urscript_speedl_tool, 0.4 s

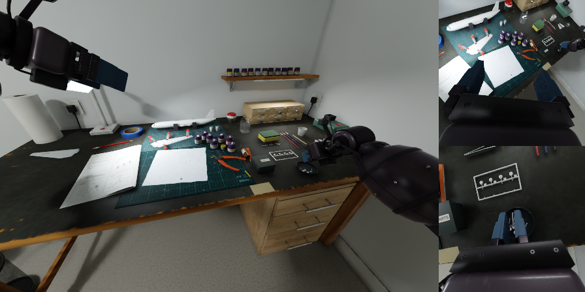R 340 329 454, -11 77 62, 99 2 15, 13. L -240 42 337, 45 53 72, 86 -5 -51, 94. Camera 387, 0 52 85, 100 0 0

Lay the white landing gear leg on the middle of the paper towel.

speedl(in_tool([0.042, -0.094, -0.071, 0.34, -0.16, 0.40]), a=5) # right
rq_move(228) # right
speedl(in_tool([0.002, 0.050, 0.076, -0.33, -0.11, -0.53]), a=5) # left
rq_move(0) # left
